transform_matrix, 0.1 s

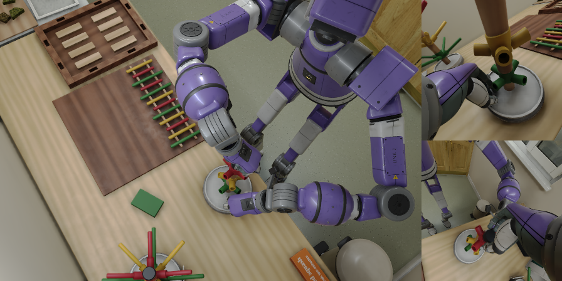R 460 64 266, 5 -18 -98, -43 89 -18, 37, tips 15 21 124, 24 72 125, 6 73 125, -10 40 66. L 476 113 42, -17 -19 -97, -85 52 4, 7, tips 15 -36 124, 24 -58 125, 6 -58 125, -10 -41 66. Base. Camera 817 237 1266, -32 -25 -92, -72 69 6
right matrix: -0.902 -0.429 0.046 0.460 -0.430 0.885 -0.179 0.064 0.036 -0.181 -0.983 0.266; gripper: 0.037; thumb: 0.015 0.021 0.124; index: 0.024 0.072 0.125; middle: 0.006 0.073 0.125; ring: -0.010 0.040 0.066
left matrix: -0.493 -0.854 -0.166 0.476 -0.833 0.519 -0.194 0.113 0.252 0.043 -0.967 0.042; gripper: 0.007; thumb: 0.015 -0.036 0.124; index: 0.024 -0.058 0.125; middle: 0.006 -0.058 0.125; ring: -0.010 -0.041 0.066
base: 0.000 0.000 0.000

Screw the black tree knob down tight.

right matrix: -0.910 -0.412 0.051 0.461 -0.414 0.892 -0.182 0.065 0.030 -0.187 -0.982 0.265; gripper: 0.033; thumb: 0.015 0.024 0.124; index: 0.024 0.070 0.125; middle: 0.006 0.070 0.125
left matrix: -0.487 -0.853 -0.188 0.472 -0.834 0.518 -0.189 0.115 0.259 0.065 -0.964 0.030; gripper: 0.013; thumb: 0.015 -0.035 0.124; middle: 0.007 -0.071 0.131
